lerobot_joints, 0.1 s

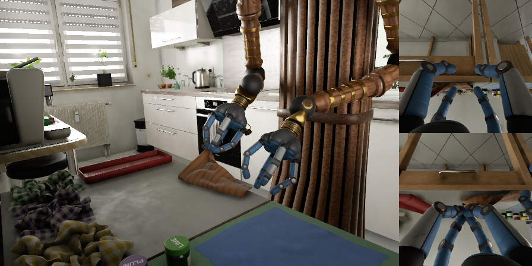R joints -34 -31 -7 123 -36 -59 3, 443 -73 843, 71 0 -71, 50 71 50, 8, tips 0 -15 176, 7 -2 173, 0 13 174, -10 1 174. L joints -11 -37 -13 115 -35 -39 -7, 412 118 769, 71 -1 -71, -50 71 -50, 68, tips 0 43 179, 44 0 179, 0 -44 179, -44 0 179. Torso joints 493. Base. Camera 1007 630 1100, -58 -79 -22, -80 60 -5
{"right_j1.pos": -34.0, "right_j2.pos": -30.5, "right_j3.pos": -7.0, "right_j4.pos": 123.1, "right_j5.pos": -35.7, "right_j6.pos": -59.3, "right_j7.pos": 3.2, "right_grip.pos": 4, "right_thumb_x.pos": 0.0, "right_thumb_y.pos": -14.9, "right_thumb_z.pos": 175.7, "right_index_x.pos": 7.4, "right_index_y.pos": -1.6, "right_index_z.pos": 173.1, "right_middle_x.pos": 0.4, "right_middle_y.pos": 12.5, "right_middle_z.pos": 174.4, "right_ring_x.pos": -9.8, "right_ring_y.pos": 0.9, "right_ring_z.pos": 174.1, "left_j1.pos": -11.2, "left_j2.pos": -37.4, "left_j3.pos": -13.2, "left_j4.pos": 115.3, "left_j5.pos": -34.6, "left_j6.pos": -38.7, "left_j7.pos": -7.1, "left_grip.pos": 35, "left_thumb_x.pos": 0.0, "left_thumb_y.pos": 43.4, "left_thumb_z.pos": 179.0, "left_index_x.pos": 43.7, "left_index_y.pos": 0.3, "left_index_z.pos": 178.6, "left_middle_x.pos": 0.0, "left_middle_y.pos": -44.4, "left_middle_z.pos": 178.9, "left_ring_x.pos": -43.7, "left_ring_y.pos": 0.1, "left_ring_z.pos": 179.1, "t1.pos": 493.0, "forward.pos": 0.0, "left.pos": 0.0, "turn_left.pos": 0.0}

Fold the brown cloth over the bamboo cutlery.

{"right_j1.pos": -34.0, "right_j2.pos": -31.2, "right_j3.pos": -7.2, "right_j4.pos": 124.7, "right_j5.pos": -35.7, "right_j6.pos": -60.0, "right_j7.pos": 2.9, "right_grip.pos": 0, "right_thumb_x.pos": 0.0, "right_thumb_y.pos": -9.5, "right_thumb_z.pos": 172.4, "right_index_x.pos": 0.6, "right_index_y.pos": 0.3, "right_index_z.pos": 169.0, "right_middle_x.pos": 0.4, "right_middle_y.pos": 3.4, "right_middle_z.pos": 169.3, "right_ring_x.pos": -0.8, "right_ring_y.pos": -0.2, "right_ring_z.pos": 169.0, "left_j1.pos": -11.2, "left_j2.pos": -37.5, "left_j3.pos": -13.2, "left_j4.pos": 115.3, "left_j5.pos": -34.6, "left_j6.pos": -38.7, "left_j7.pos": -7.1, "left_grip.pos": 35, "left_thumb_x.pos": 0.0, "left_thumb_y.pos": 43.4, "left_thumb_z.pos": 179.0, "left_index_x.pos": 43.5, "left_index_y.pos": 0.3, "left_index_z.pos": 178.6, "left_middle_x.pos": 0.0, "left_middle_y.pos": -45.0, "left_middle_z.pos": 178.6, "left_ring_x.pos": -43.6, "left_ring_y.pos": 0.2, "left_ring_z.pos": 179.1, "t1.pos": 493.1, "forward.pos": 0.2, "left.pos": 0.1, "turn_left.pos": 0.0}
